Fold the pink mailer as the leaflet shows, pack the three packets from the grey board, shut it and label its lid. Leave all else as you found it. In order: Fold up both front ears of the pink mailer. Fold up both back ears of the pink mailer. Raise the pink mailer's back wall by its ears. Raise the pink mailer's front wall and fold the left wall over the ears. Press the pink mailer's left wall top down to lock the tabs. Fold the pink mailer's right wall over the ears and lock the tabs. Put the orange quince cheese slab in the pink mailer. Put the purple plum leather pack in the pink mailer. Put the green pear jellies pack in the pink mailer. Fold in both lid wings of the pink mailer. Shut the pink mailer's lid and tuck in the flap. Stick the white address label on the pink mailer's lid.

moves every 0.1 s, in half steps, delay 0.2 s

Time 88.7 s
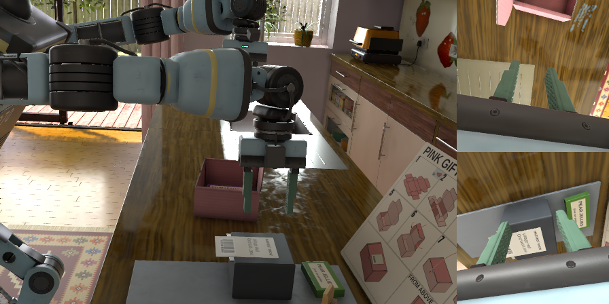C519 R526594448501599486600500506062e453536430 L516566564499598483400500506036e451532607

B516467516
B516467516
B515470514
B513474512
B510479510
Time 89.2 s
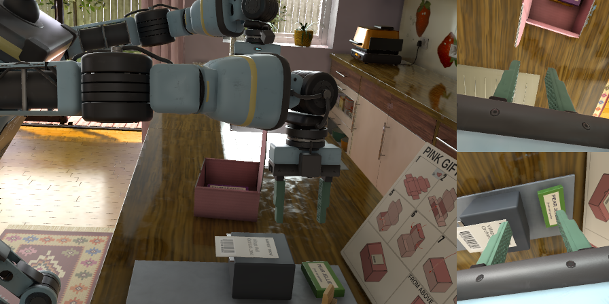C519 R540595441502599486599500511062e468536419 L523566556500598483400500500036e456532596

B507486507
B503493503
hold
hold
hold
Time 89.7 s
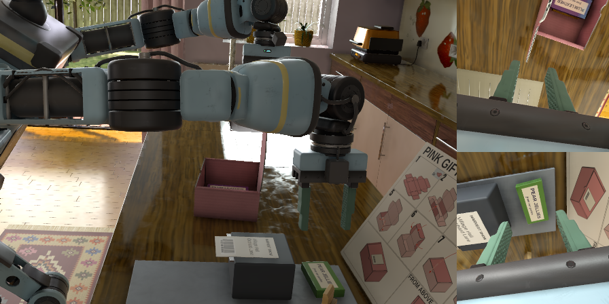C519 R548595437502599486599500514062e477536413 L528566552501599483400500497036e459532589

hold
hold
hold
hold
R504534489500500500507
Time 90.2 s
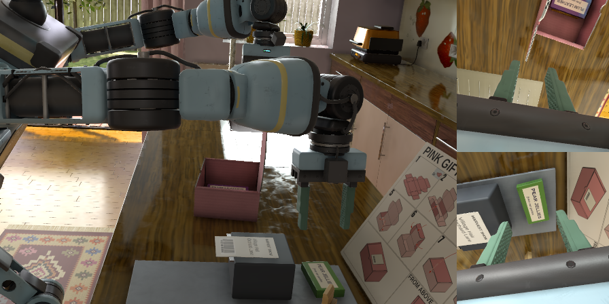C519 R548595438502599486599500514062e476536413 L528566552501598483400500497036e459532589

R507570481
R507590479
R504582485500500500495
R500562490
R501540496500500500495
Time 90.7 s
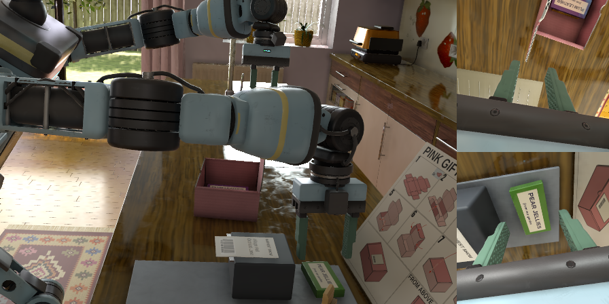C519 R549609434502599486599500514069e477543413 L528566552501598483400500497036e459532589

R502518498500500500495
hold
R500500500500500500495
Re498492500
R500500500500500500495
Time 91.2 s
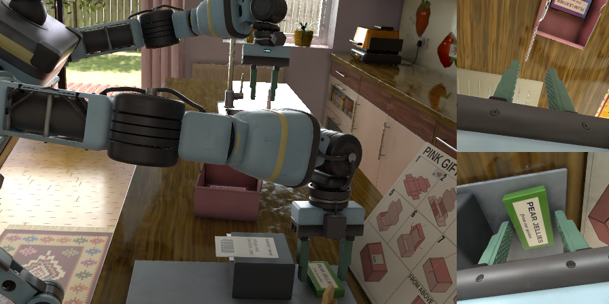C519 R549616433502599486599500514055e477548413 L528566552501598483400500497036e459532589

hold
R500500500500500500495
hold
R500500500500500500495
hold
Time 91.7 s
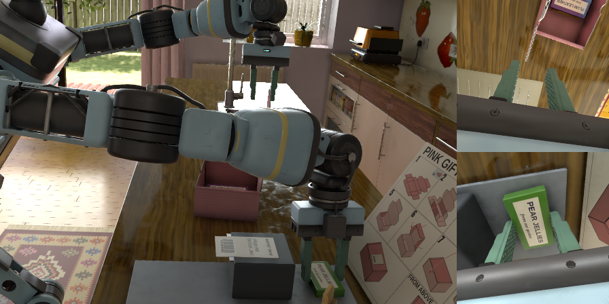C519 R549616433502599486599500514047e477547413 L528566552501598483400500497036e459532589

R500500500500500500495
R498490502500500500504
R499472504
R499448506
R499430508
R498422511
R498418512
R498438511e497466507 Le500498500
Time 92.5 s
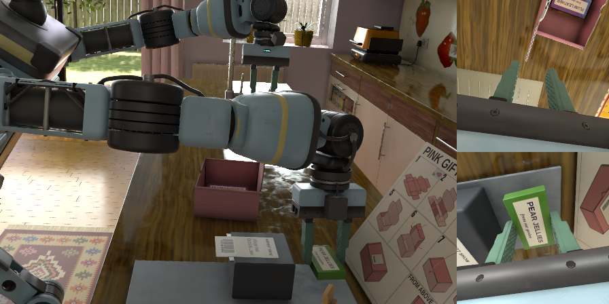C519 R549607434502599486599500514047e477543413 L528566552501598483400500497036e459532589

R499470504
R500494500
hold
hold
R475500518500516500500
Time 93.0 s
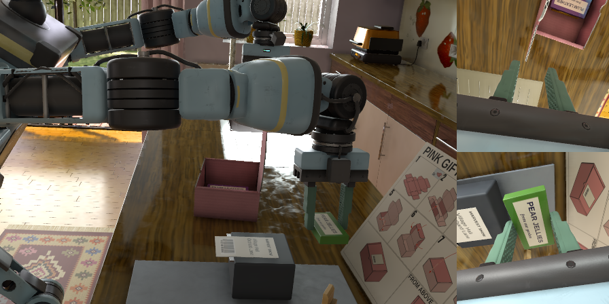C519 R548594436502599486599500514047e477536414 L528566552501598483400500497036e459531589

R449500534500532500500
R440498540500538500500
R440498540500540500500
R440498540500540500500e489488481
R440498540502540502500e492486487
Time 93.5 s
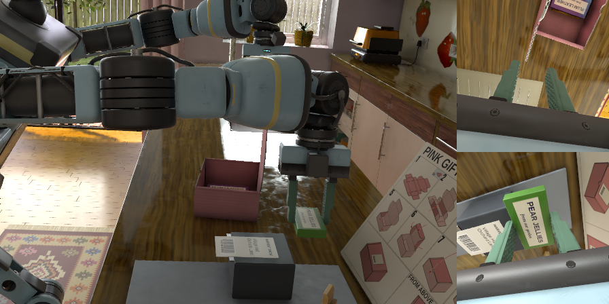C519 R540594442500599486600500496047e475535410 L528566552501598483400500497036e459531589

R440498540502540502500e492488489
R440496540500540502500e495492493
R440498540500540502500e495490495
R441498540500540500500
R441498540500540500500
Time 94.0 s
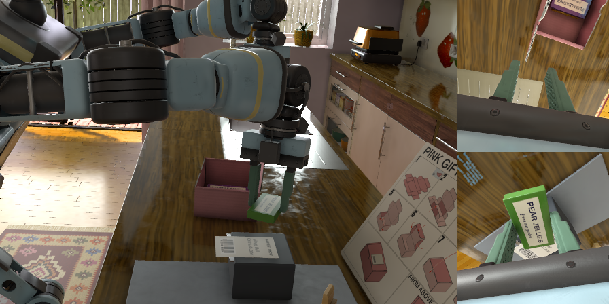C519 R524593453495599487592500460047e472532406 L528566552501598483400500497036e459532589

R440498540500540500500
R442498542502538500500
R447498547502540502500
R464500556500540502500
R484500567500540502500e517490546
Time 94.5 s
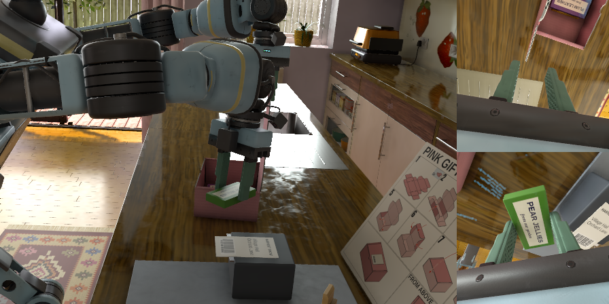C519 R507593464491599490571499429047e472530405 L528566552501598483400500497036e459531589

R501500571500538500500e519490554
R509500571500538500500e519496558
R511500571502540500500e517496558
R511500571502540500500
R511500571500540500500
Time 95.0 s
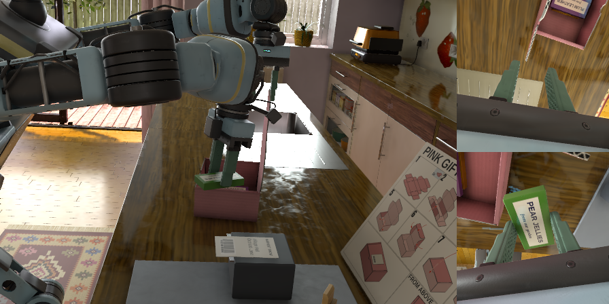C519 R504593481487599494541500409047e476528417 L528566552501598483400500497036e459532589

R511500571500538500500
R513500571500538498500
R511500571502536498500
R511504569502522500500e504504564
R510514565e503508568
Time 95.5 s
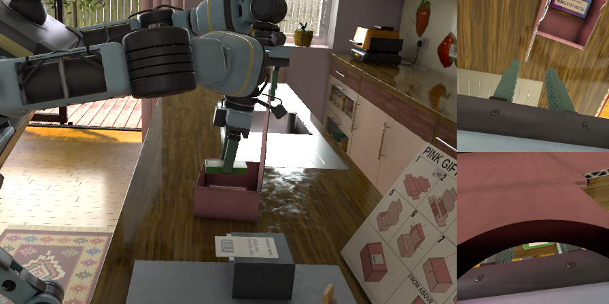C519 R507593501486599499505499400047e479529433 L528566552501598483400500497036e459531589

R509536547
R508556525
R506568509
R505568503
R502550500
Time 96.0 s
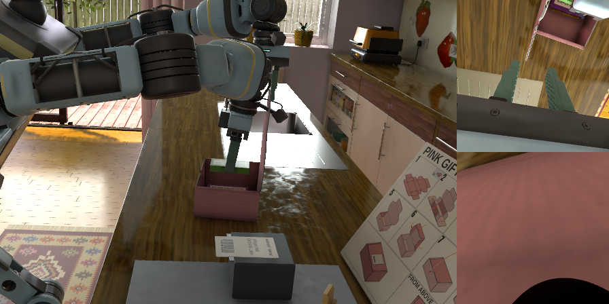C519 R509600515486599501495500400047e481534448 L528566552501598483400500497036e459531589

R502530500500500498517
R500514498
hold
hold
hold
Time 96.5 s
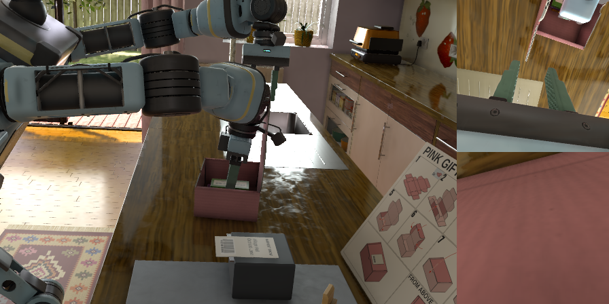C519 R510611515486599501495500400064e481540449 L528566552501598483400500497036e459531589

hold
R496478501
R492454501500498500500e497470496
R490444502502484498500e495462495
R488446500503470493472e494462487
R489444496503462491500
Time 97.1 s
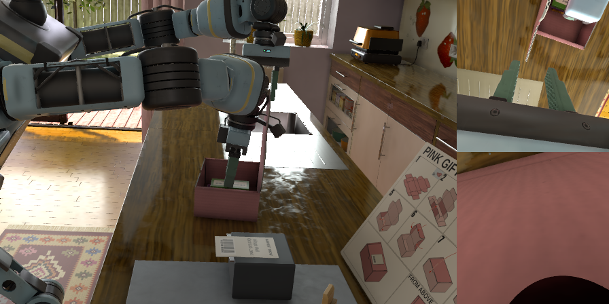C519 R509605515487599501497500400064e481537448 L528566552501598483400500497036e459532589

R491446491503462491500
R492448487503462491500
R493450479503462491500
R495454470503462493500
R496456464503462493500
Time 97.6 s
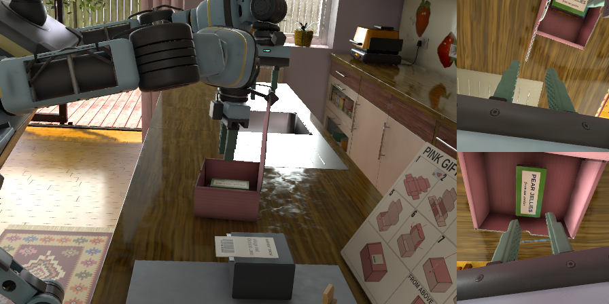C519 R506591513495600500531502405036e480528443 L528566552501598483400500497036e459532589

R498462460503462491500e490478451
R499464458503464491500e489476453
R499466456503464491500
R499468456503462491500
R501468455503462491500
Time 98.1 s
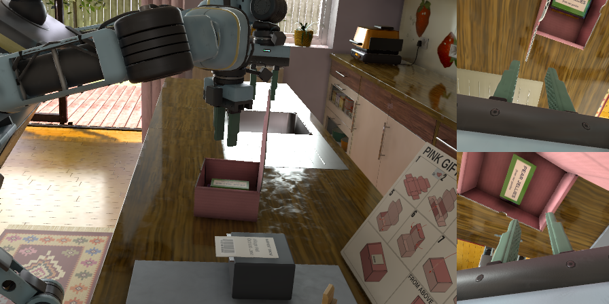C519 R506580503502600503562501422036e477522431 L528566552501598483400500497036e459531589

R503468455503462491500
R509470456501464492500
R519472456501462494500
R531478463503462493500 L501502496499504496500
R539486467503462491500e492504475 L503504493501506492500
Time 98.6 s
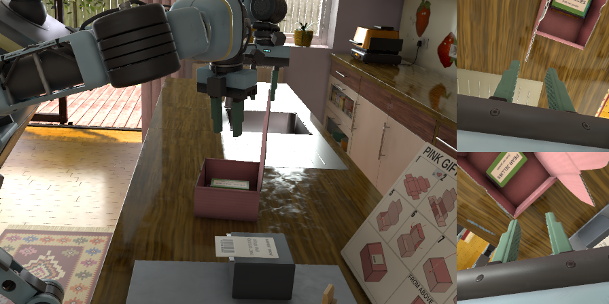C519 R507571491508599507586496448036e474521417 L528566552501598483400500497036e459531589

R546492472503462491500 L503506491500508490500
R551494478503464491500 L501504492498508488500
R552500482503464491500 L503504491498508488500
R548500484503464491500 L503504493500506490500
R531500489501478494500 L501504494
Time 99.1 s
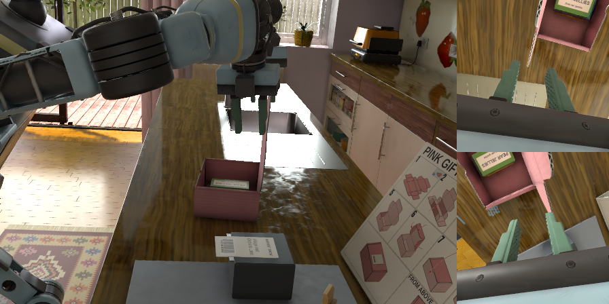C519 R519568483512598514598491481036e472524410 L528567550508598482400509503036e458532593

R512500496 L500502498500502498500
R500500500500498500500
hold
R500500500
R500506500 L500506500
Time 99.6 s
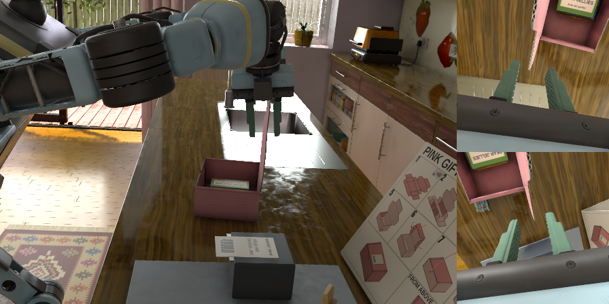C519 R524568481513598517599488495036e473526410 L528567549511598482401513506036e457533595

R502536502500502500500 L502536500
R501564504500502500494e503524491 L500564500500500500494
R494560503e500518490 L494560501
R488536502 L486536500
R488514502 L488514500
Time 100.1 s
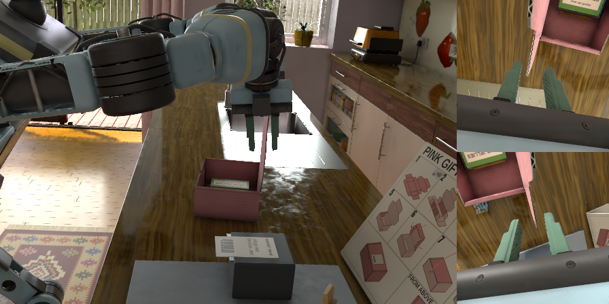C519 R524577481513598516599488494030e473529409 L528576549511598482401512506030e458537596

hold
hold
R500500500500500500470 L500500500500502500470
hold
hold
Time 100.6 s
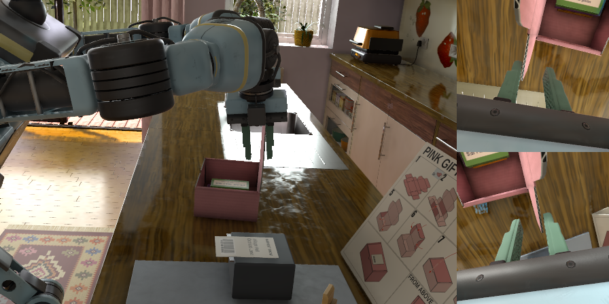C519 R522580482513598516599488494030e473530408 L527579549511598482401512506030e457540599

hold
hold
hold
R500500500500504500500 L500500500500496500500
R492500501502516498500 L492502499498484500500
R484502503504530497500 L484502501496470499500
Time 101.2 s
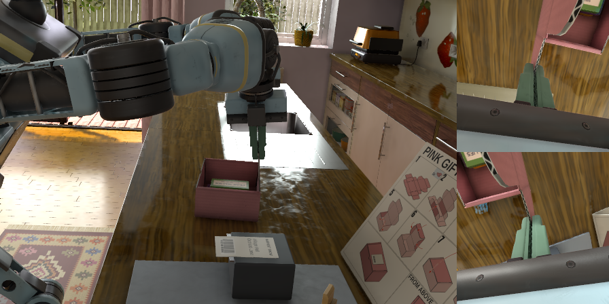C519 R522580482513598516599488494002e473530408 L526579549511598482401512507002e457540599

R480502503506538497500 L482502499496462499500
R483502505506538499500 L482502499494462499500
R485502506506538499500 L483504497494462501500e487496522
R485504506506538499500e496488499 L485504496494462501500
R485502506506538497500 L485502494494460499500
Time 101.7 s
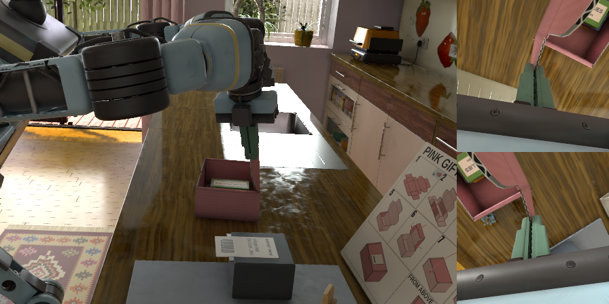C519 R518581482519597515594487468002e472530406 L523580549517597482403513480002e454540605

R487502508506538497500 L485502492494460499500
R487502510506540499500 L485502492494462501500
R487504510506540499500 L487504492494462501500
R488502512506538497500 L486504490494462499500
R488502512506538497500 L486502490494462499500
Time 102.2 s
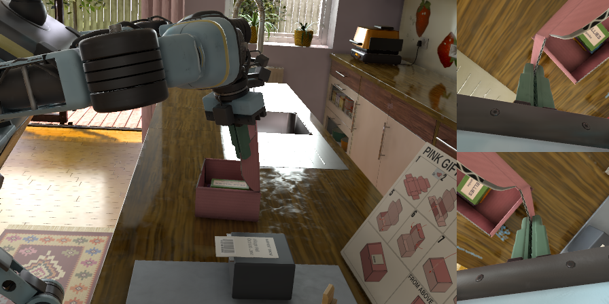C519 R515581484525596512576488436002e471527406 L519580548524596484416512447002e452540609

R490502514508538499500e503486516 L488502490494462501500e498492498
R492502513508538499500 L488502488494460501500e500492498
R492502515508538497500 L490502487494460501500e501496496
R492504515508538497500 L490504485494462501500e503496493
R494502515508538497500 L492502485494462501500
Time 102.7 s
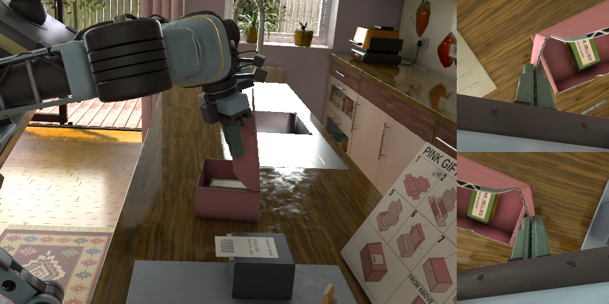C519 R512582487530595507549491413002e472525410 L515581545530595489441509420002e451539609

R494502515508538497500 L492502485492462501500
R497502517508538497500 L494502485492462501500
R499502516508538497500 L494502485494462501500
R499502516508538497500 L496502485494464501500
R499502516508536497500 L497502484492464499500
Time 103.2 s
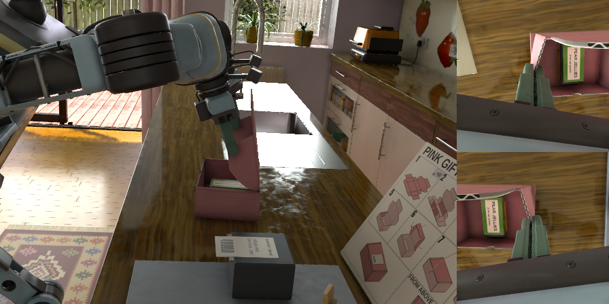C519 R510582491534594501514496401002e474523416 L513582541534594494473504404002e452538607

R501502516508536497500 L497502484492462499500e509492482
R500504514507534495500e504494526 L497502484492464499500
R493510509504522485500e501490516 L491510491494478487500
R485518504500508474500e499492508 L484516499496494474500
R478522503499500466500e500494510 L478522501497500468500
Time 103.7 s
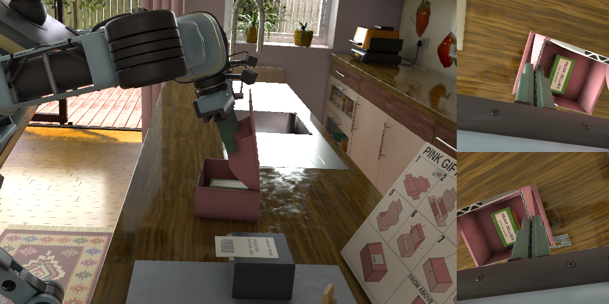C519 R510583495536593495480503402002e476523423 L513582537537593501508498400002e455537603

R478524501498498464500e502498514 L478524501497500466500
R478528501496498464500e506500523 L478528501497502466500
R480528501496496464500e507504531 L480528503499506466500
R482530499492494465500 L483530505501508465500
R486530498490492465500 L485530504501508467500
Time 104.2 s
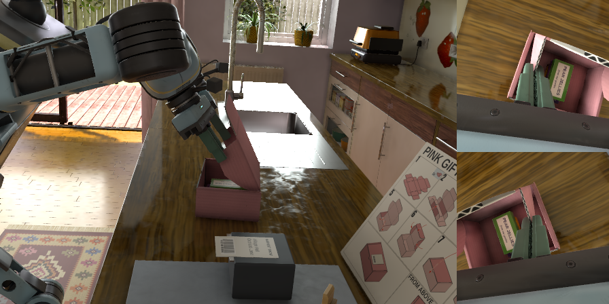C519 R505588496562578493479508403002e476521427 L507587537563578500509493401002e451541610

R489526498492492473500 L488524504502508473500
R493520497495494479500 L492520501503508479500
R495516497493496483500 L494516501503506483500
R496516499494496485500 L494516501504506485500
R498510500496498490500 L498510500501504492500
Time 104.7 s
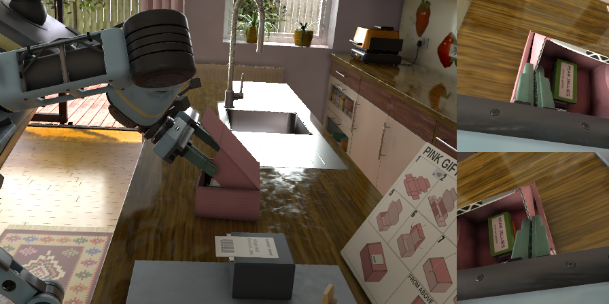C519 R501595496582557493487507401002e479525436 L504594538583556497500494400002e449550614

R500504500 L498504500500502498500
hold
hold
hold
L500500498498502500510
L500500498498502500507
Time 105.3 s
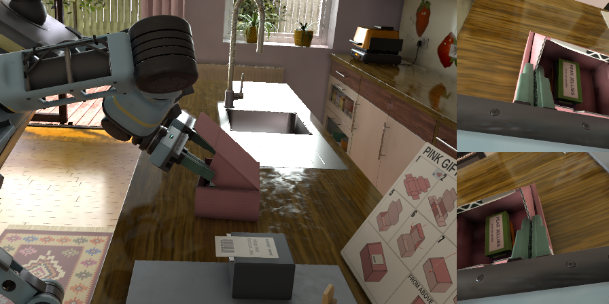C519 R500597495586550493490505401002e479527440 L503596539587550496498496400002e448553615

hold
L500500500500500502500
L490494502500500502512
L471482507500500500500e493486509
L460472514498504502500e480474529
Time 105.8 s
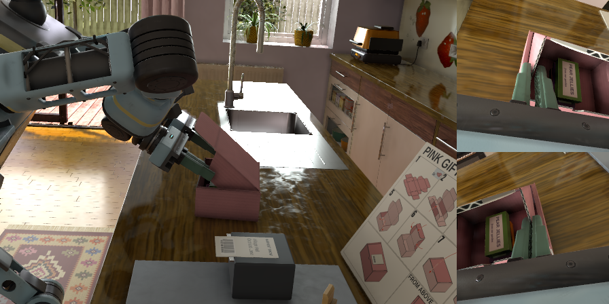C519 R500597495586550493490505401002e479527440 L503596539586550495497495400008e448553615

L462468526495512507500
L477474536494522511500
L497478547490528514500
L515478544488530516500
L528470534488532516500
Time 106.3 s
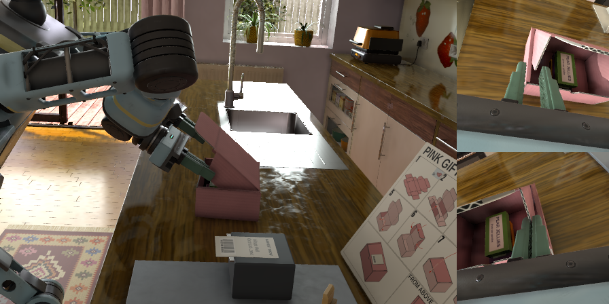C519 R500597495586550494490505401002e479527440 L495590544583554486489492401020e439548626

Re500498500 L535466519488530514500e457458525
L540464510488530514500e477456508
L541464504490528514540e495464497
L540466500490528514540e509488493
L540472494490528514540e524512486
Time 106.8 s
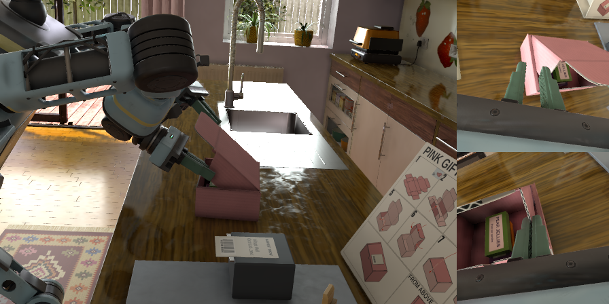C519 R500597495586550493490505401002e479527440 L502582551567561459464478409020e423538637

L541484479488530514540e539528480
L537500466488532516540
L534510456486532516540
L527516453486532516527
L525522452488532514500
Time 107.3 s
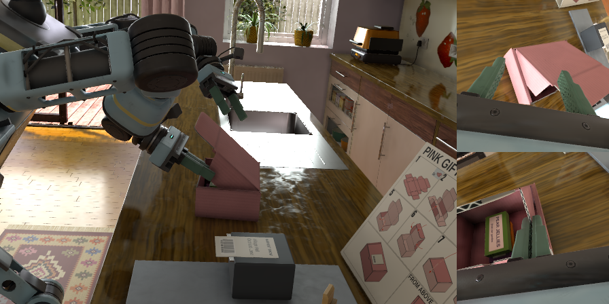C519 R500597495586550493489505401002e479527440 L513576548545564437445464424081e431541632

L525522452488532514500
L523524452488530514500
R500502500500500500500 L519528454488530514500
R500504498497498496500 L511534456488530514500
R499508496493496493500 L503538457488530516500
